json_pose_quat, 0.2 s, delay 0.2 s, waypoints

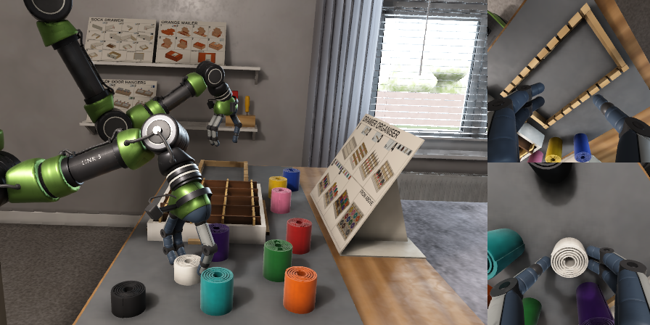R 521 -263 44, 0 0 -100, -72 69 0, 53, tips 0 -35 146, 12 34 147, -12 34 147. L 557 454 137, 0 0 -100, 73 68 0, 72, tips 0 45 146, 12 -44 147, -12 -44 147. Base. Camera 607 -985 415, 1 97 -24, 100 0 4
{"right": {"position": [0.521, -0.263, 0.044], "rotation": [0.000, -0.391, 0.920, 0.000], "gripper": 0.053, "thumb": [0.000, -0.035, 0.146], "index": [0.012, 0.034, 0.147], "middle": [-0.012, 0.034, 0.147]}, "left": {"position": [0.557, 0.454, 0.137], "rotation": [0.001, 0.400, 0.917, 0.000], "gripper": 0.072, "thumb": [0.000, 0.045, 0.146], "index": [0.012, -0.044, 0.147], "middle": [-0.012, -0.044, 0.147]}, "base": [0.000, 0.000, 0.000]}

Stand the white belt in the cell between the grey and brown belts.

{"right": {"position": [0.519, -0.252, 0.083], "gripper": 0.032, "thumb": [0.000, -0.010, 0.138], "index": [0.012, 0.014, 0.142], "middle": [-0.012, 0.014, 0.142]}, "left": {"thumb": [0.000, 0.046, 0.146], "index": [0.012, -0.045, 0.147], "middle": [-0.012, -0.045, 0.147]}}
